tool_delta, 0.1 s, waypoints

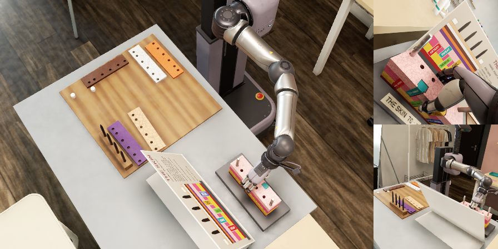R 211 1465 493, 0 100 0, -80 0 -60, 65, tips 13 0 104, 17 78 105, 3 78 105, -11 78 102. Base. Camera 1576, -2 90 45, 100 2 0

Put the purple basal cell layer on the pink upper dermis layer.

R500500470500500500501t499499500i500501500m500501500r500500500 B500500500
